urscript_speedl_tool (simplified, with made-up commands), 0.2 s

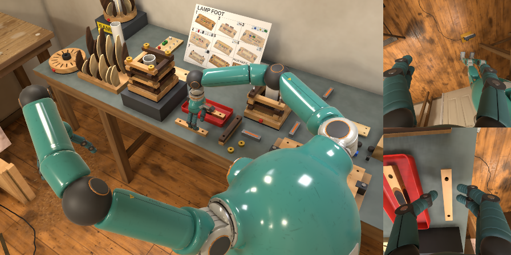R -26 1051 1023, 1 100 0, -56 0 -83, 36, tips 0 -27 146, 12 27 147, -12 26 146. L -391 754 601, 0 100 1, 84 -1 54, 126, tips 0 75 145, 12 -74 147, -12 -74 147. Base. Camera 1112, -4 73 69, 100 5 0

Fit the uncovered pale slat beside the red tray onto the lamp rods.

right: speedl(in_tool([-0.001, 0.001, 0.011, 0.00, 0.01, -0.03]), a=5)
right: rq_move(181)
right: set_thumb([0.000, 0.000, 0.000])
right: set_index([0.000, 0.000, 0.000])
right: set_middle([0.000, 0.000, 0.000])
left: speedl(in_tool([0.000, 0.000, 0.000, 0.00, 0.00, 0.00]), a=5)
left: rq_move(0)
left: set_thumb([0.000, 0.000, 0.000])
left: set_index([0.000, 0.000, 0.000])
left: set_middle([0.000, 0.000, 0.000])
set_base([0.000, 0.000, 0.00])
